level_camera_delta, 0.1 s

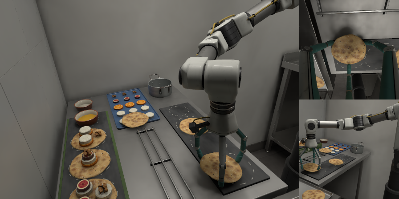R 180 463 440, 7 100 2, 25 -4 97, 112, tips 0 -63 199, 54 31 199, -53 30 199. Base. Camera 499, -3 45 89, 100 7 0

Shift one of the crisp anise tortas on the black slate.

R538501513498501507485t500503500i495496501m503498500 B500500500
